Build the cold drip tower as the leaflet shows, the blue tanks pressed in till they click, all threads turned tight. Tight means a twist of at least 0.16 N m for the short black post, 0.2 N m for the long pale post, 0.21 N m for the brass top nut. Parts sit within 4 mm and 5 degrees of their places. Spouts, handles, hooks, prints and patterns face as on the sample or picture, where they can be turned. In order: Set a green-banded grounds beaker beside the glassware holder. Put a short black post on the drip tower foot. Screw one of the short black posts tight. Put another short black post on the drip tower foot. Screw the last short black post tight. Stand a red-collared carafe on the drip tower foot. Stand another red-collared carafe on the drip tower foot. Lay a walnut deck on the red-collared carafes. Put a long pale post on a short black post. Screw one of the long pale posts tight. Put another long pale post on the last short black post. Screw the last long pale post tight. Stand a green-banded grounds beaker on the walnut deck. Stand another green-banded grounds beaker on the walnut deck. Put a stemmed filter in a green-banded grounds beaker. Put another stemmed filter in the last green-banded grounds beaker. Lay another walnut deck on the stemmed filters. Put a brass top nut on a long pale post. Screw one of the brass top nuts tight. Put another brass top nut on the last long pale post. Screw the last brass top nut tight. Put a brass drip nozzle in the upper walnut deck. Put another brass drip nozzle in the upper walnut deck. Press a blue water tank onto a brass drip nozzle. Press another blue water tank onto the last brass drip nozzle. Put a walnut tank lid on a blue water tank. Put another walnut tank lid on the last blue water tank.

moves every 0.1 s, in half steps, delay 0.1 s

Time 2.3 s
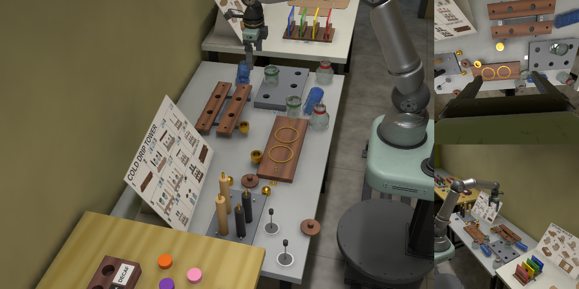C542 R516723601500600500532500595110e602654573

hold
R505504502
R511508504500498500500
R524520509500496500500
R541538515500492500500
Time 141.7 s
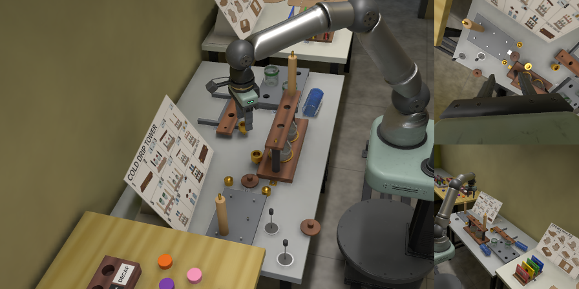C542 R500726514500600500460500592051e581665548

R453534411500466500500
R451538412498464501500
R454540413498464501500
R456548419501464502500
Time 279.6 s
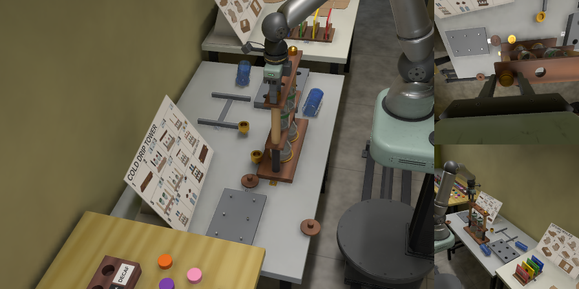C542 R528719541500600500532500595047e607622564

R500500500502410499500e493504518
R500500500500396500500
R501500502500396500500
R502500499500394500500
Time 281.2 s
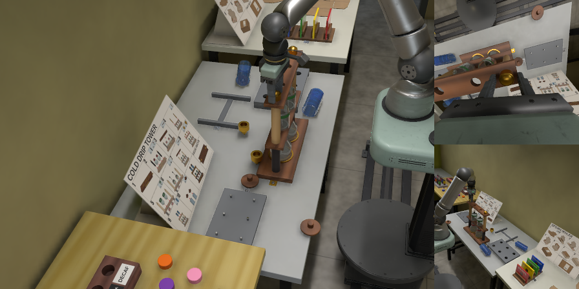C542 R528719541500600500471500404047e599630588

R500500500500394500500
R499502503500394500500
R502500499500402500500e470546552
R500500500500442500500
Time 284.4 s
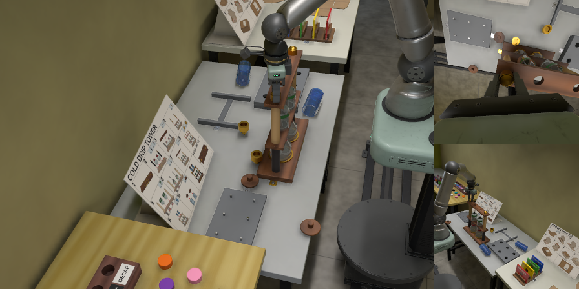C542 R528719541500600500524500597030e606622565

R500500500500606500500
R500500500500604500500
R498500501500604500500
R498500501500606500500
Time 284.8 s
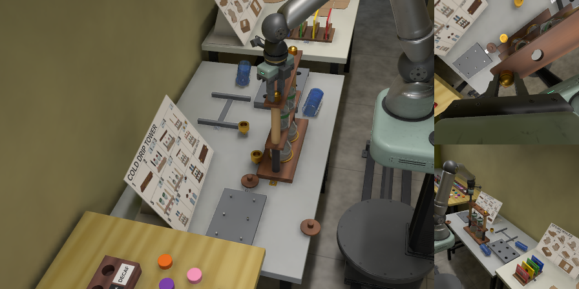C542 R528719541500600500587500550030e607621562

R500500500500606500500
R500500500500604500500e501498497
R498500501500604500500
R498500501500606500500
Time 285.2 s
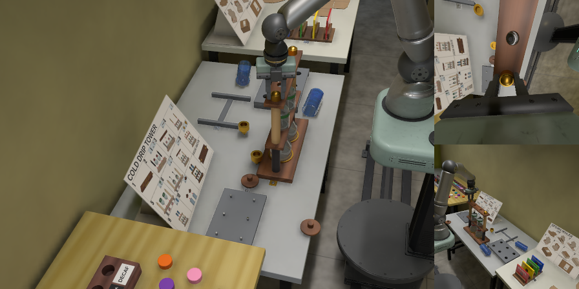C542 R528719541500600500596500472030e607621561

R500500500500606500500
R498500501500606500500
R498500501500598500500
R498500501500560500500
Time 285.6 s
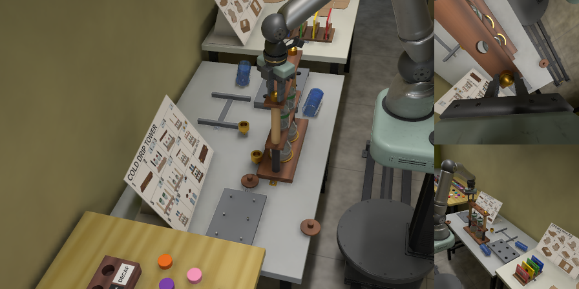C542 R528719541500600500548500412030e607621558

R498500501500520500500
hold
hold
R498500501500500500511
hold
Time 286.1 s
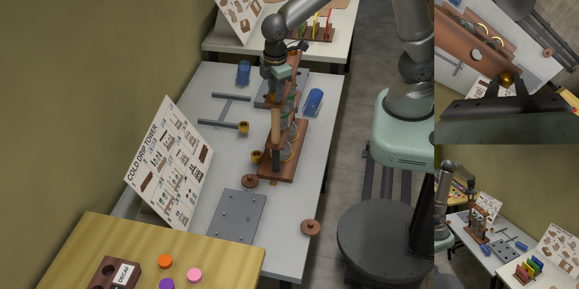C542 R528719541500600500540500408030e607621558

R500500500
hold
R502500499500474500500
R500500500500432500500
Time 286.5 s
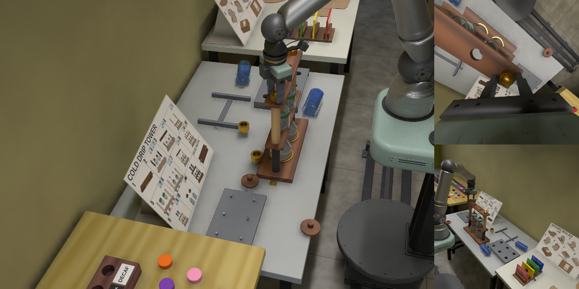C542 R528719541500600500542500409041e607621558

R500500500500404500500
R500500500500396500500
R500500500500394500500
R500500500500394500500
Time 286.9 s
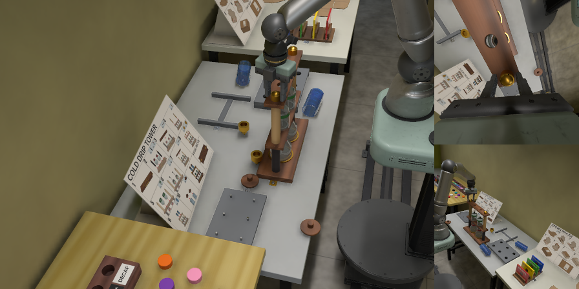C542 R528719541500600500591500459041e607621560

R500500500500394500500
R500500500500394500500e496502517
R500500500500394500500
R501500502499394498500
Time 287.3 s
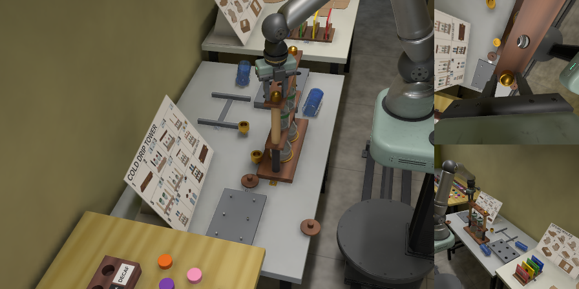C542 R528719541500600500592500538041e607621563

R500500500500394500500
R500500500500394500500
R500500500500394500500
R500500500500394500500
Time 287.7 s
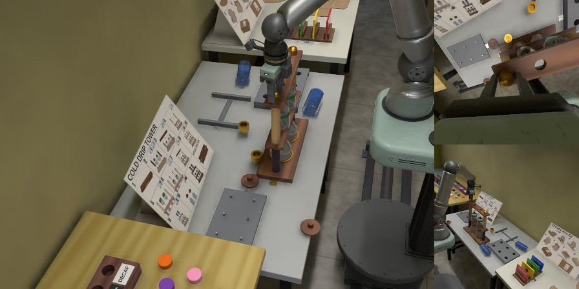C542 R528719541500600500535500594041e606622565

R500500500500394500500
R500500500500394500500e493504520
R500500500500396500500
R500500500500396500500
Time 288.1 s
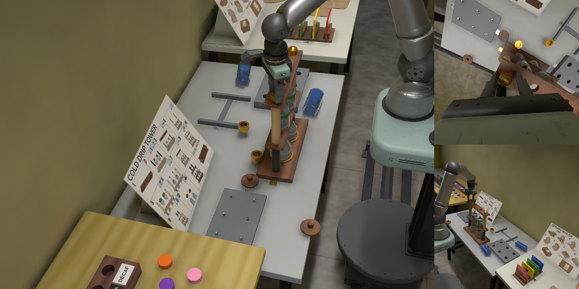C542 R528719541500600500457500590041e605622569

R500500500502394499500
R500502500500394500500
R500500500500394500500e493508529
R500500500500394500500
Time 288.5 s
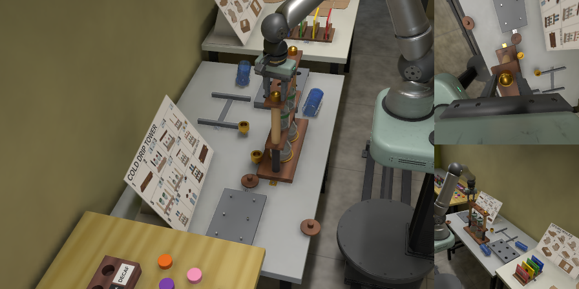C542 R528719541500600500405500530041e603624574

R498500501500396500500
R500500500500394500500
R500500500500394500500
R500502500500394500500e485520546
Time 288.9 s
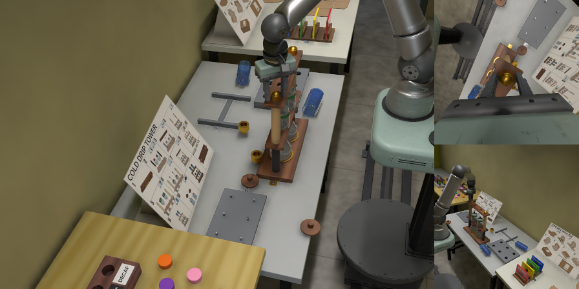C542 R528719541500600500412500452041e601626581

R500500500500394500500
R500500500500396500500
R502500499500396500500
R500500500500394500500
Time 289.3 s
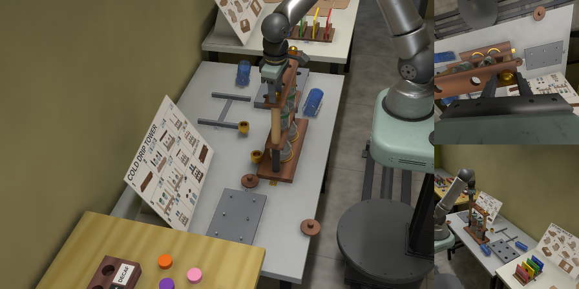C542 R528719541500600500474500403041e597632592

R500500500500394500500
R500502500500396500500e471546554
R500502500500420500500e471546549
R500500500499462498500
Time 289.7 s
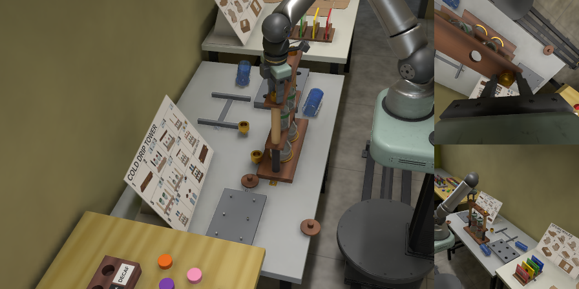C542 R528719541500600500550500414041e591641603

hold
R500500500500500500500
R500500500500500500460
R500500500
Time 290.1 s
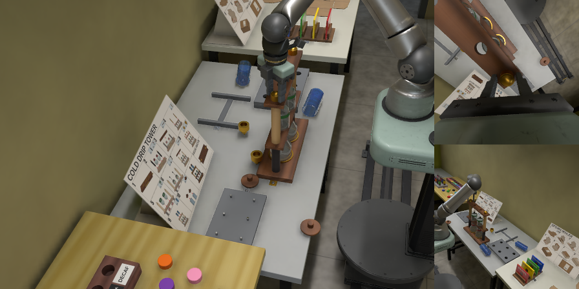C542 R528719541500600500559500419041e590642603

hold
hold
R498500501500526500500
R498500501500568500500
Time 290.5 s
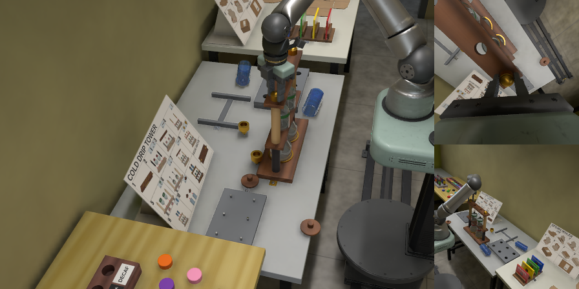C542 R528719541500600500557500418031e591641602

R498500501500598500500
R498500501500606500500
R498500501500606500500
R498500501500608500500
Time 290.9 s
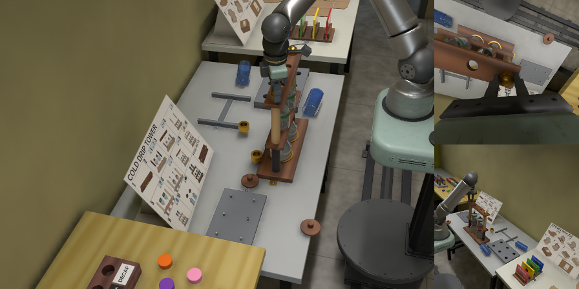C542 R528719541500600500489500401031e596633593

R498500501501608502500
R498500501501608502500
R498500501500608500500
R499500503500606500500
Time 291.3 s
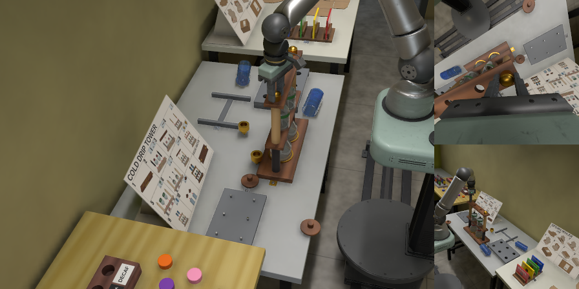C542 R528719540500600500420500440031e601627582

R499500503500606500500e512486467
R499500503502606499500
R499500503502606499500
R499500503502606499500
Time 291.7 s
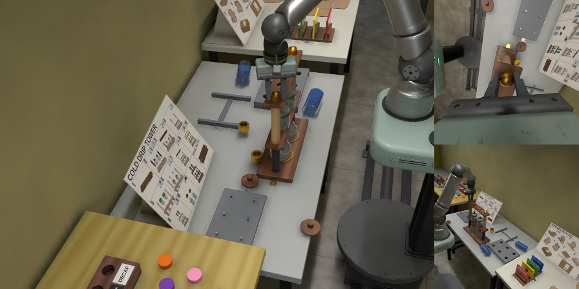C542 R528719540500600500402500517031e603624574

R499500503500606500500
R501500502500604500500
R501500502500604500500
R501500502500606500500
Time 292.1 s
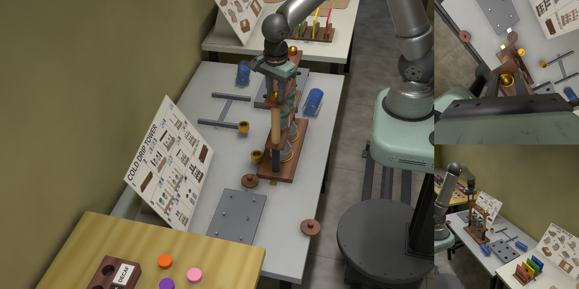C542 R528719540500600500444500583031e605622569

R501500502500606500500
R501500502499606498500
R501500502499606498500
R500500500500606500500e499500494
